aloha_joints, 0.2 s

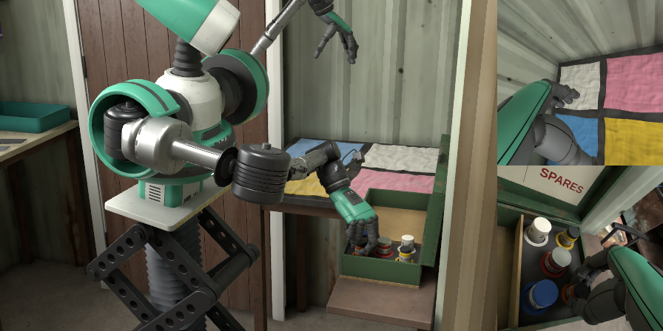R joints 91 8 -102 102 -131 98 -59, 439 59 848, 0 0 -100, 91 -42 -1, 14, tips 15 32 125, 23 61 125, 6 62 125, -10 43 56, -22 42 51. L joints -66 61 124 106 85 -115 20, 191 590 1172, -15 -13 -98, -76 -62 20, 96, tips 15 12 123, 21 -106 124, 4 -106 125, -13 -107 122, -28 -104 102. Torso joints 237. Base. Camera 770 -1115 1487, -43 83 -34, 89 45 -3
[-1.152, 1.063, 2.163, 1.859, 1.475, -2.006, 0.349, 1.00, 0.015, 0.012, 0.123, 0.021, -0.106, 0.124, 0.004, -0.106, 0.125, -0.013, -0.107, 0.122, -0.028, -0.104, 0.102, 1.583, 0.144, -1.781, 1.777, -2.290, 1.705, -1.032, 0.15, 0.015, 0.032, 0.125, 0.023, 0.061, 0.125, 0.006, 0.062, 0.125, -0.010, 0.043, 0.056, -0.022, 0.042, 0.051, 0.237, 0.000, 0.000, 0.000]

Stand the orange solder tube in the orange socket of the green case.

[-1.152, 1.064, 2.163, 1.858, 1.475, -2.006, 0.349, 1.00, 0.015, 0.012, 0.123, 0.021, -0.106, 0.124, 0.004, -0.106, 0.125, -0.013, -0.107, 0.122, -0.028, -0.104, 0.102, 1.582, 0.144, -1.782, 1.776, -2.290, 1.704, -1.032, 0.17, 0.015, 0.031, 0.125, 0.023, 0.063, 0.125, 0.007, 0.063, 0.125, -0.011, 0.043, 0.056, -0.022, 0.042, 0.051, 0.237, 0.000, 0.000, 0.000]
